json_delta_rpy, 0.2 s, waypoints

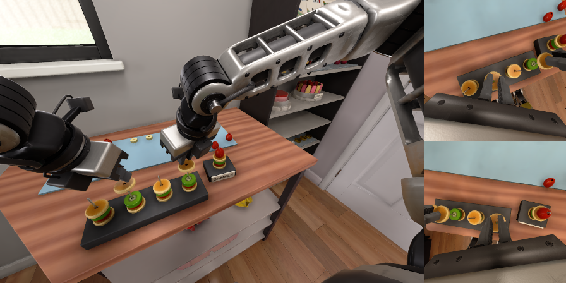R 395 -59 144, 39 17 -91, 40 -92 0, 13. L 384 84 145, 37 -20 -91, -47 -88 0, 13. Base. Camera 122 -31 389, 75 -28 -59, -35 -94 0

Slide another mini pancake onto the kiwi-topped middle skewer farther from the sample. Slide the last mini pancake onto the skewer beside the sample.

{"right": {"position": {"x": -0.1, "y": 0.1, "z": -11.7}, "rotation": {"roll": -0.2, "pitch": -0.3, "yaw": -0.6}}, "left": {"position": {"x": 0.0, "y": 0.0, "z": -12.6}}, "base": {"forward": -0.4, "left": 0.0, "turn_left": 0.0}}
